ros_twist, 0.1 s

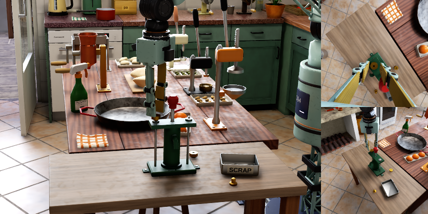R 879 433 996, -1 -1 -100, -68 -74 1, 44. Camera 1190 2127 1562, -18 -93 -31, -98 18 1

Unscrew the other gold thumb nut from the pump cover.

twist: {linear: {x: -0.002, y: 0.003, z: -0.047}, angular: {x: 0.02, y: -0.01, z: -0.12}}
gripper: {position: 0.044}
